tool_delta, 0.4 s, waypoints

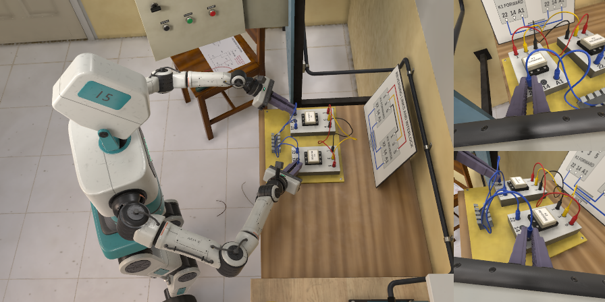R 95 1637 943, 43 54 72, 86 1 -52, 10. L 95 1636 1207, 81 54 -24, -28 -1 -96, 11. Base. Camera 1708, -9 84 53, 99 11 0

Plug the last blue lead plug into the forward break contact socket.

R495500503499498500490 L495500503500500500489 B500500500
